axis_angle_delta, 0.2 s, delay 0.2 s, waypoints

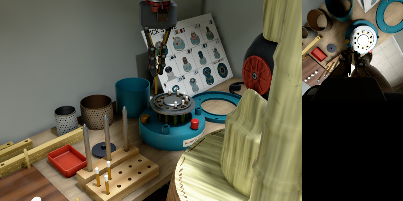R 436 -201 239, 2 0 -100, -66 -75 -1, 7. Camera -80 435 564, 57 -68 -46, -77 -64 -1

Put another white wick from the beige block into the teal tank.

position: 2.0 -5.7 -2.0; rotation: -0.18 -0.03 -0.98 3.4; gripper: 0.0
